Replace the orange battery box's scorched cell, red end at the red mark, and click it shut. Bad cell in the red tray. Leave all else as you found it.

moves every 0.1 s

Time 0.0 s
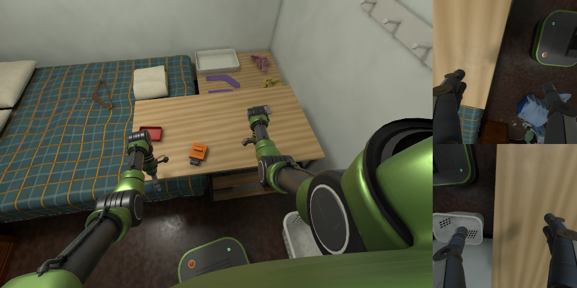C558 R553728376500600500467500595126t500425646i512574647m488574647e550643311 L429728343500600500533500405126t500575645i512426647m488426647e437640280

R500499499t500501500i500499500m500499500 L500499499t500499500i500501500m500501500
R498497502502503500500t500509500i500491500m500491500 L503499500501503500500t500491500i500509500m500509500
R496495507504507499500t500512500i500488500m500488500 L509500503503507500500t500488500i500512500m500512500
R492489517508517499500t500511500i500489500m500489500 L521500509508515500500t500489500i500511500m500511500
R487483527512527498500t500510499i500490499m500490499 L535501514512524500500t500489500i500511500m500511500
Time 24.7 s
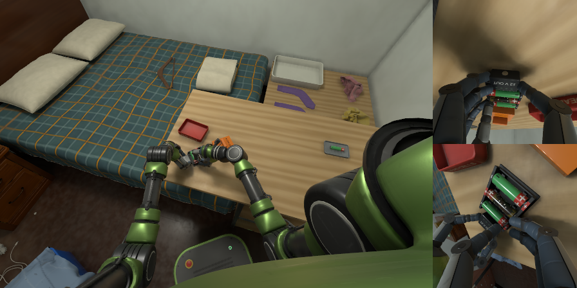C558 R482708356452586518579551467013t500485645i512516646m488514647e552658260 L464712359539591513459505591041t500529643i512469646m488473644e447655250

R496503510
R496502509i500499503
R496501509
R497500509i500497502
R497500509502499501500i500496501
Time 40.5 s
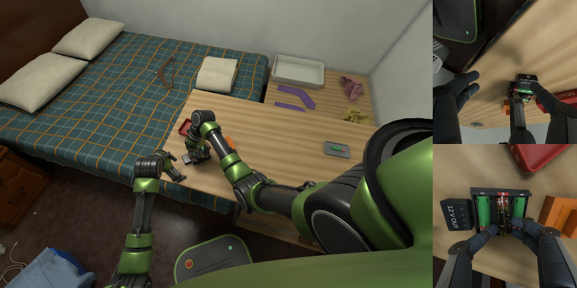C558 R484710363516599502582486556020t500481646i512518646m488518646e532649296 L460700340536592514457503590086t500552645i512449647m488449646e447658230

Rt500505500i500496500m500496500
Ri500495500m500495500
Rt500501500i500498500m500499500 L501499499
Rt500506497i500495498m500495498
Rt500512495i500491496m500491496
Rt500516493i500487495m500487495
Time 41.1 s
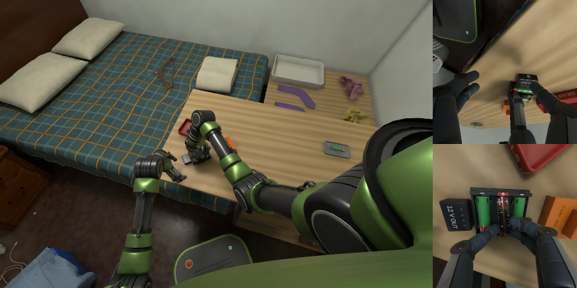C558 R484710363516599501582486556014t500484645i512515646m488515646e532649296 L460700340536592514457503590086t500552645i512449647m488449646e447658230

hold
hold
hold
R500497499
R500493499
R500486499
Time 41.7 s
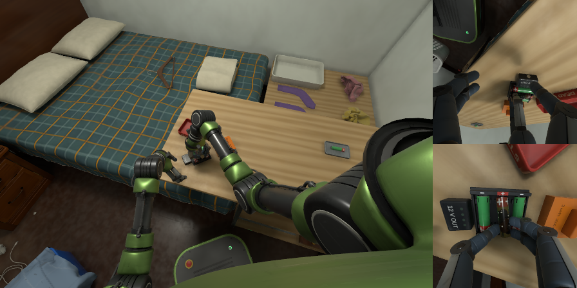C558 R484710362516599501582486555013t500485645i512515646m488515646e532649296 L460700339536592514457503590086t500552645i512449647m488449646e447658230

R500480499
R500477499
R500478499
R500484499
hold
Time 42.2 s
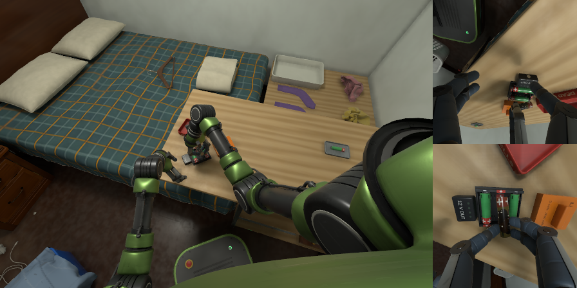C558 R484702362516599501582486555013t500485645i512515646m488515646e532649296 L460700339536592514457503590086t500552645i512449647m488449646e447658230

hold
hold
hold
R500493502500501500500
R498487508500505501500
R491486526501515504500
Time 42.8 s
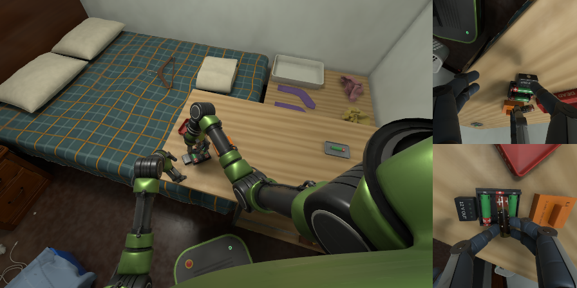C558 R483699364516599501584486553013t500485645i512515646m488515646e531649297 L460700339536592514457503590086t500552645i512449647m488449646e447658230

R483491544503526507500
R476496561506536510500
R472499569508542510500
R471500571510543510500
R473501566510540508500
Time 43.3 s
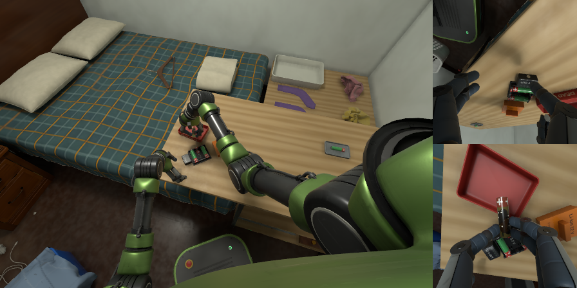C558 R473698388505600504600495505013t500485645i512515646m488515646e527642309 L460700339536592514457503590086t500552645i512449647m488449646e447658230

R480507548509530506500
R488512528506518504500
R495512512504508502500
hold
hold
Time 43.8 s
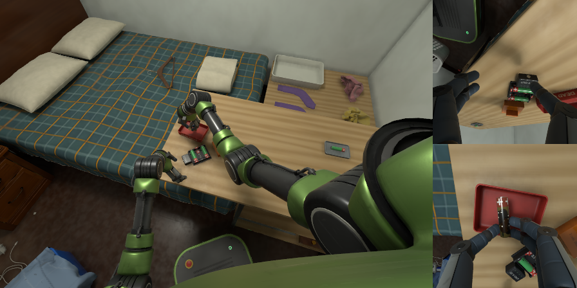C558 R469702399502600509599500483013t500485645i512515646m488515646e524637314 L460700339536592514457503590086t500552645i512449647m488449646e447658230

hold
hold
hold
R501504499
R501510499
R502519498
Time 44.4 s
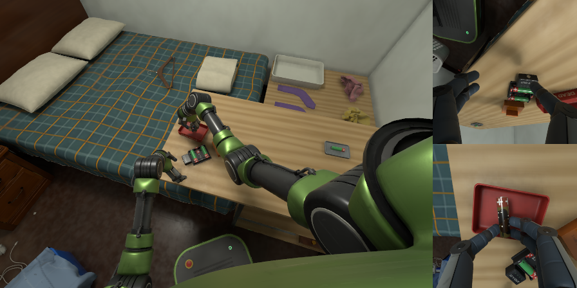C558 R469704399502600510599500483013t500485645i512515646m488515646e524637314 L460700339536592514457503590086t500552645i512449647m488449646e447658230

R502524499
R502524498
R502519499
R501511498501500501500
hold
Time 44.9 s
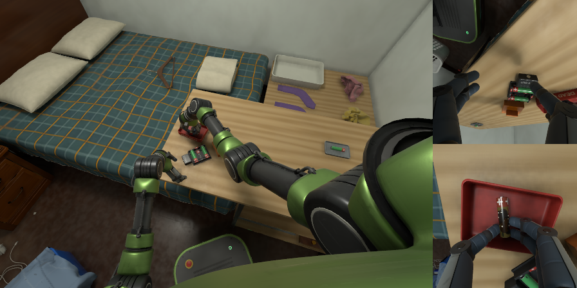C558 R469712399502599510599500483013t500485645i512515646m488515646e524636315 L460700339536592514457503590086t500552645i512449647m488449646e447658230

hold
hold
Rt500511496i500491497m500491497
Rt500504499i500497499m500497499
Rt500499500i500501500m500501500
Rt500498500i500502500m500502500
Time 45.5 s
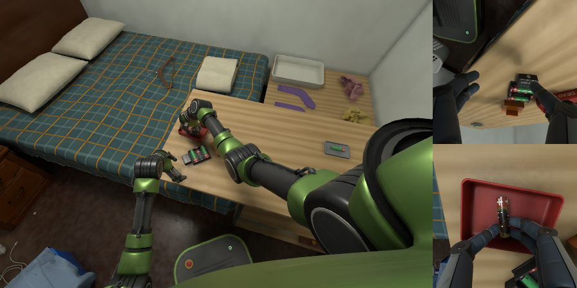C558 R469713399501599510599500483015t500484645i512516647m488516646e524636315 L460700339536592514457503590086t500552645i512449647m488449646e447658230

Rt500497500i500503500m500503500
Rt500496500i500504500m500504500
Rt500493500i500507500m500507500
hold
hold
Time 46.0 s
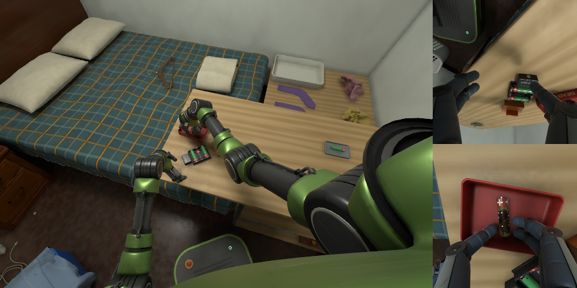C558 R469713399501599510599500483028t500477645i512522647m488522647e524636315 L460700339536592514457503590086t500552645i512449647m488449646e447658230

hold
R501498499
R501492500
R501484499
R502469499500501500500
R508459498499502500500
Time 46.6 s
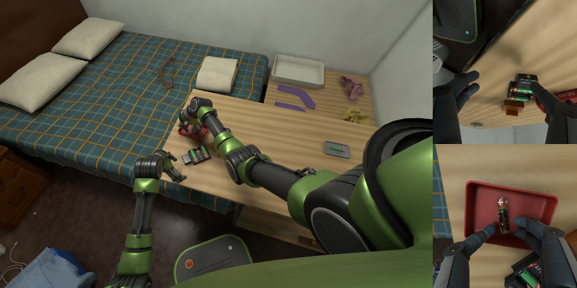C558 R470709399501599510599501483032t500475645i512524647m488524647e525637314 L460700339536592514457503590086t500552645i512449647m488449646e447658230

R528461496499507500500
R551473493499513500500
R570487490499518500500
R579495489499520500500
R581499488499520500500
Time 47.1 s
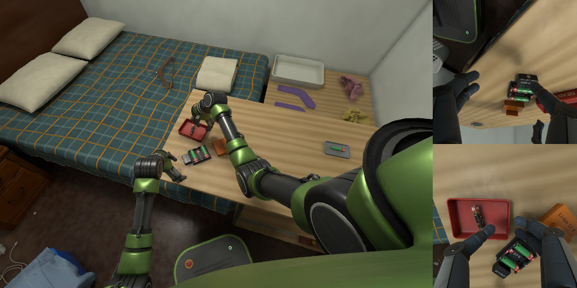C558 R489698397502600509594501466032t500475645i512524647m488524647e535646305 L460700339536592514457503590086t500552645i512449647m488449646e447658230

R581500488498521500500
R581500488498521500500
R581499489499521500500
R582499489499521500500
R581500488499521500500
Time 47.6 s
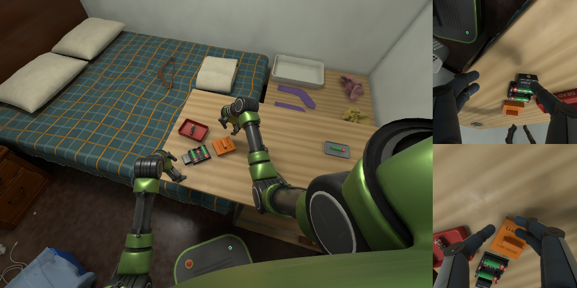C558 R522698392503600506580501441032t500475645i512524647m488524647e546652293 L460700339536592514457503590086t500552645i512449647m488449646e447658230

R582500488499521500500
R581500488499520500500
R581500489499520500500
R581499489499520500500
R581500488499521500500
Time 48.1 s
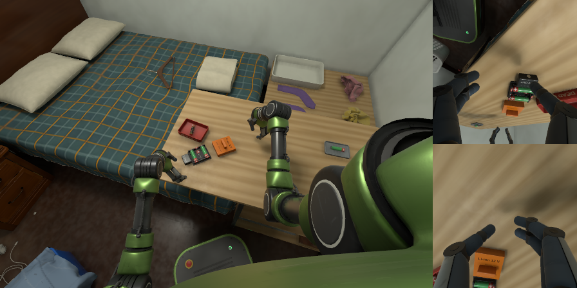C558 R555698388504600503560501420032t500475645i512524647m488524647e554654287 L460700339536592514457503590086t500552645i512449647m488449646e447658230

R581499488499521500500
R581499488499521501500
R581499489499521501500
R581500489500521501500
R581500488500521500500
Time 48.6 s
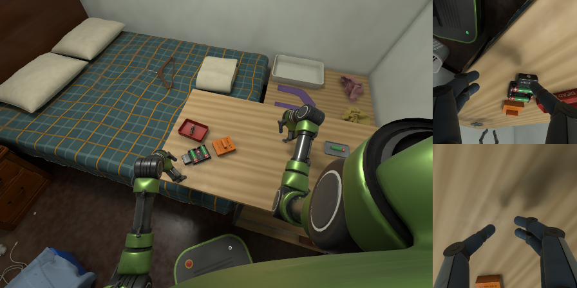C558 R588699384502600501534500406032t500475645i512524647m488524647e561654287 L460700340536592514457503590086t500552645i512449647m488449646e446658230

R581499488500520500500
R581499488500520500500
R581499488500520500500
R581499488500521501500
R581498488500521501500
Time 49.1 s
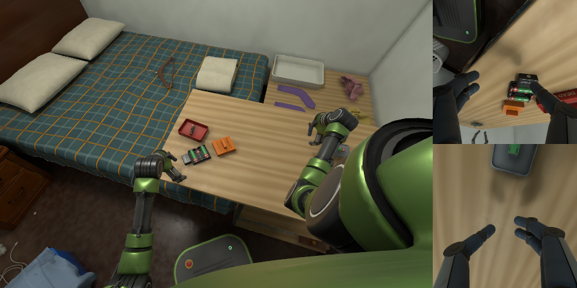C558 R621699380501600500506500400032t500475645i512524647m488524647e572650292 L460700340536592514457503590086t500552645i512449647m488449646e446658230

R580499488500521501500
R576501489500520500500
R569504490500518500500
R549510492500512500500
R528514495500507499500
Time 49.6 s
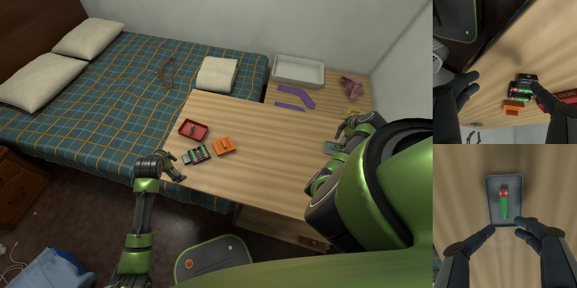C558 R651700376499600500479500402032t500475645i512524647m488524647e587643298 L460700339536592514457503590086t500552645i512449647m488449646e446658230

R510512497
R503506498
hold
hold
hold
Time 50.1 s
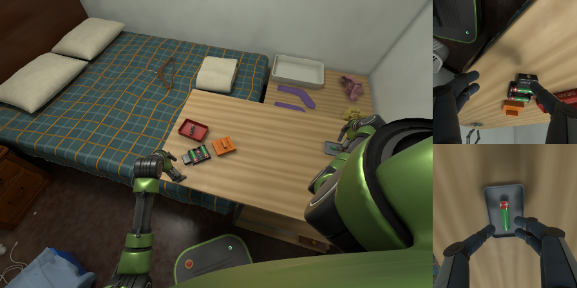C558 R654704376500600500477500403032t500475645i512524647m488524647e588642298 L460700339536592514457503590086t500552645i512449647m488449646e446658230

hold
hold
R498498500
hold
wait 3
R499504498
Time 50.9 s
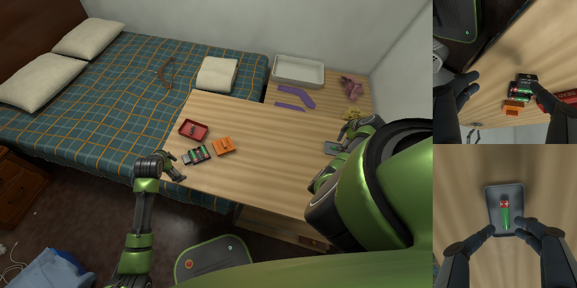C558 R654704376500600500477500403032t500475645i512524647m488524647e588642298 L460700339536592514457503590086t500552645i512449647m488449646e446658230

R498509498
R497517498500501501500
R497522498
R498521499
R499516499
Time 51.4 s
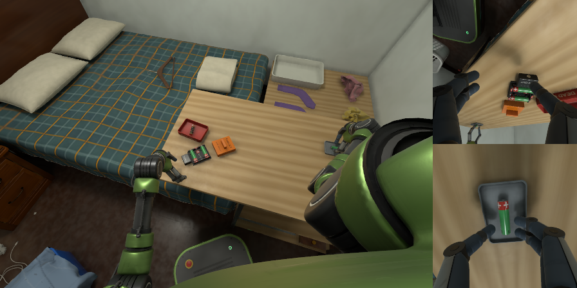C558 R653711376499600500476500403032t500475645i512524647m488524647e588642298 L460700339536592514457503590086t500552645i512449647m488449646e446658230

R499509499
hold
hold
hold
hold
Rt500504500i500495500m500495500
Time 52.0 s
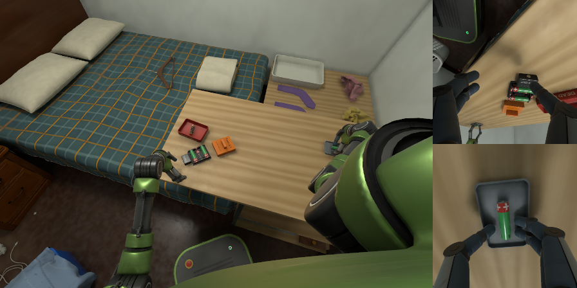C558 R653713376499600500476500403032t500475645i512524647m488524647e588642299 L460700339536592514457503590086t500552645i512449647m488449646e446658230

hold
Rt500504500i500495500m500495500
Rt500504500i500495500m500495500
Rt500504500i500495500m500495500
Rt500504500i500495500m500495500
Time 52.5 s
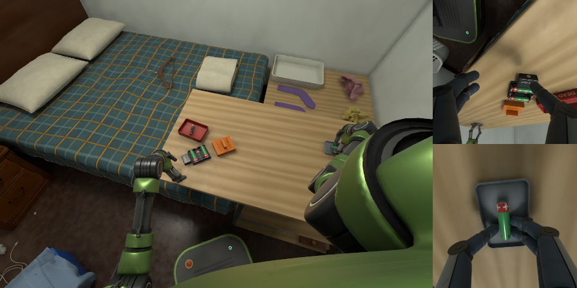C558 R653713376499600500476500403018t500482645i512516647m488516647e588642299 L460700339536592514457503590086t500552645i512449647m488449646e446658230

Rt500504500i500495500m500495500
Rt500499500i500495500m500495500
Rt500503499i500497499m500497499
Rt500509496i500493497m500494497
Rt500516494i500491496m500491496
Rt500516494i500490496m500490496
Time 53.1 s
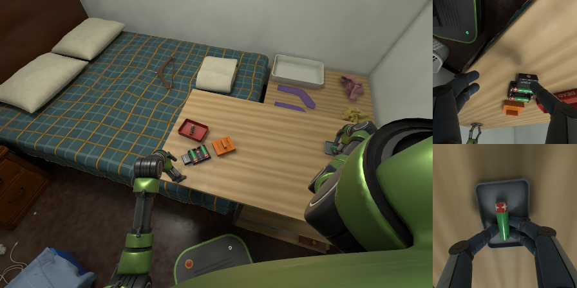C558 R653713376499600500476500403014t500483645i512514647m488514646e588642299 L460700339536592514457503590086t500552645i512449647m488449646e446658230

Ri500489496
Rm500489496
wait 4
R500491499500500499500
R499482499
R494466499501498499500
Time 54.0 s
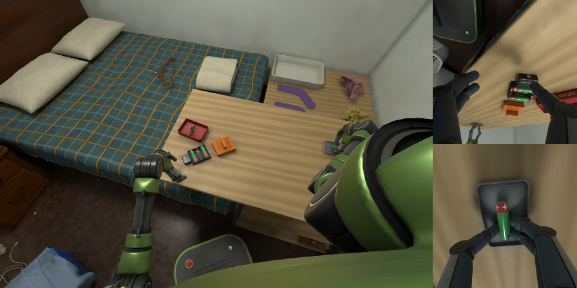C558 R653711376500600500476500403013t500484645i512514647m488514646e588642298 L460700339536592514457503590086t500552645i512449647m488449646e446658230

R486455498501494500500
R465459496501486501500
R444473494500479502500
R428488493499473503500
R421495493499470503500
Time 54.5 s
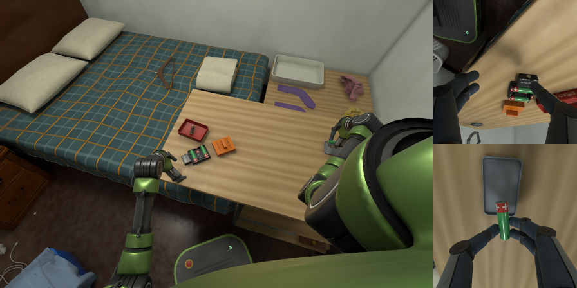C558 R638698375499600500495500400013t500484645i512514647m488514646e580648293 L460700340536592514457503590086t500552645i512449647m488449646e446658230

R420498493499469504500
R419499493499469504500
R419499493499469504500
R419499493499469504500
R419499493499469504500
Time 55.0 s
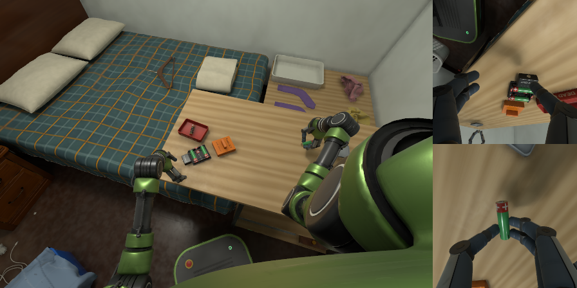C558 R606698372495600498538500407013t500484645i512514647m488514646e567653286 L460700340536592514457503590086t500552645i512449647m488449646e446658230

R419500494498469504500
R419500494498470503500
R419500494498470503500
R419499494498470503500
R418499493497469503500
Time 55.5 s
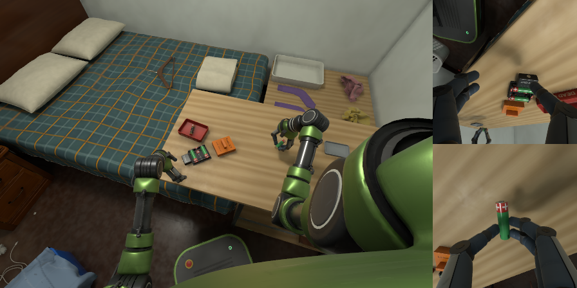C558 R573698369494599492573499431013t500484645i512514647m488514646e559656282 L460700340536592514457503590086t500552645i512449647m488449646e446658230

R418499493497469503500
R419499493497469502500
R419499493497469502500
R419499494497470502500
R419499494497470502500
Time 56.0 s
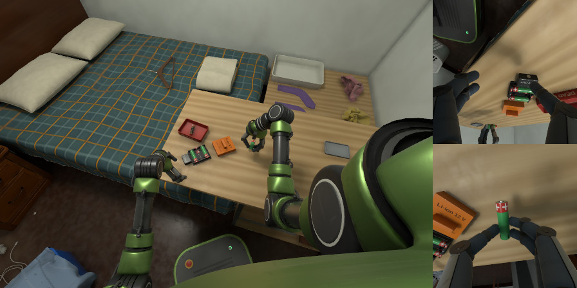C558 R541698367497599486595499469013t500484645i512514647m488514646e553655284 L460700340536592514457503590086t500552645i512449647m488449646e447658230

R419499494497470502500
R418499493496469501500
R418499493496470501500
R418499493496470500500
R420499493497470500500
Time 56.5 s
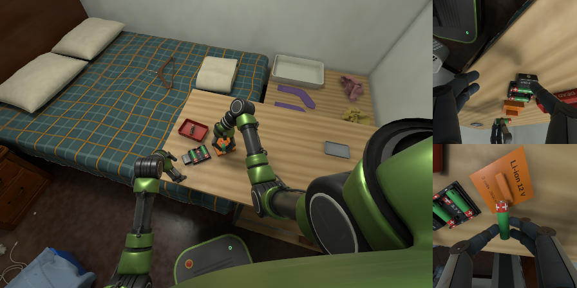C558 R508698364503598480599499511013t500484645i512514647m488514646e543652293 L460700339536592514457503590086t500552645i512449647m488449646e447658230

R424501494497471500500
R432505494498474500500t500513495i500488495
R452510495498482500500
R473514496499490501500
R490512498
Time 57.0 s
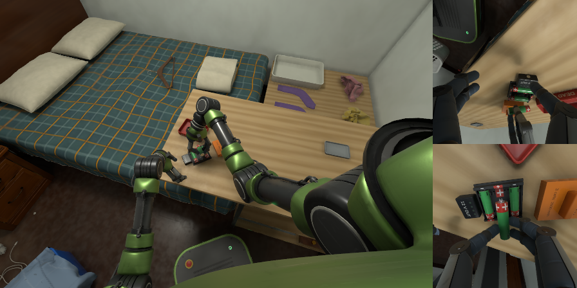C558 R484701362511597479591499542013t500484645i512514647m488514646e531646303 L460700339536592514457503590086t500552645i512449647m488449646e447658230

hold
hold
hold
hold
hold
hold
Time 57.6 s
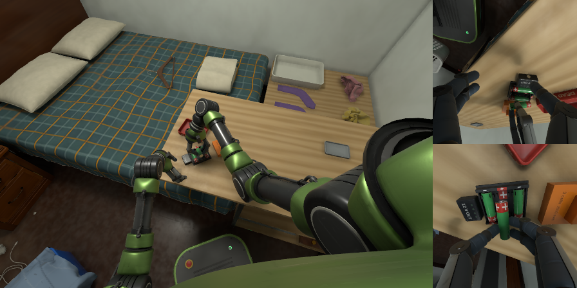C558 R483703362510597479590500543013t500484645i512514647m488514646e531646303 L460700339536592514457503590086t500552645i512449647m488449646e447658230

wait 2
R501507500
R502513502
R502518503
R501518503499501499500
R499513503
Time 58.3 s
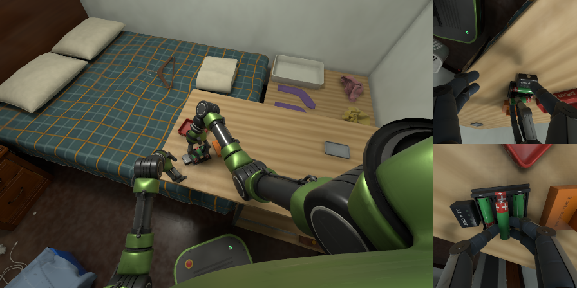C558 R483708363510597479590500543013t500484645i512514647m488514646e530645305 L460700339536592514457503590086t500552645i512449647m488449646e447658230

R498508504500500500500
R498505503503500501500
R499504502505500502500
R500503500505500502500
hold
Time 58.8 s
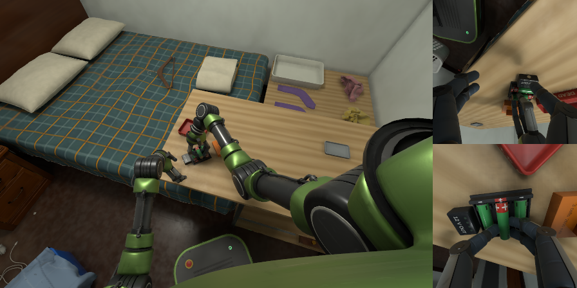C558 R482710365509598482591499542013t500484645i512513646m488514646e530645305 L460700339536592514457503590086t500552645i512449647m488449646e447658230

hold
hold
Rt500510497i500492497m500491497
Rt500503499i500497499m500497499
Rt500499500i500501500m500501500
Rt500498500i500502500m500502500
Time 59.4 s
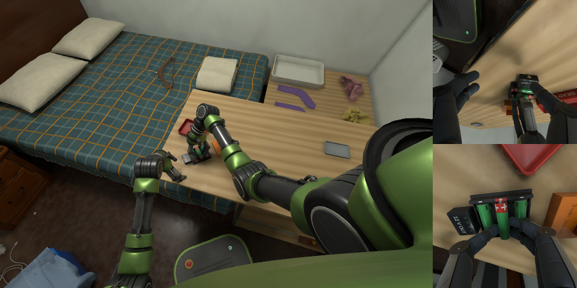C558 R482711365509598483590499543014t500483645i512513646m488515647e531645304 L460700340536592514457503590086t500552645i512449647m488449646e447658230

Rt500497500i500504500m500503500
hold
Rt500497500
Rt500496501i500504501
Rt500496501i500505502
R500496499
